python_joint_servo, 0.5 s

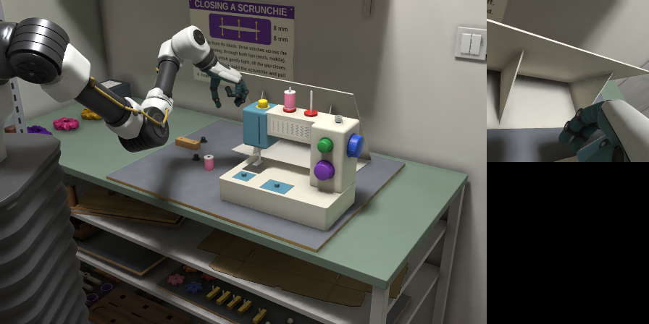R joints 34 23 83 -11 -95 58, 537 -482 1043, 8 1 -100, 36 -93 2, 40, tips 15 19 124, 24 75 125, 6 74 125, -10 40 66, -21 39 60. Torso joints 431. Base. Camera -1001 -657 1570, 90 8 -42, 8 -100 -2
arm.servo_j([0.598, 0.407, 1.456, -0.190, -1.662, 1.007])
arm.gripper.move(0.040)
arm.move_thumb(0.015, 0.019, 0.124)
arm.move_index(0.024, 0.075, 0.125)
arm.move_middle(0.006, 0.074, 0.125)
arm.move_ring(-0.010, 0.040, 0.066)
arm.move_little(-0.021, 0.039, 0.060)
torso.move(0.431)
base.move(0.000, 0.000, 0.000)

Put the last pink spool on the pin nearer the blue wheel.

arm.servo_j([0.565, 0.203, 1.206, -0.385, -1.448, 1.075])
arm.move_thumb(0.015, 0.020, 0.124)
arm.move_index(0.024, 0.074, 0.125)
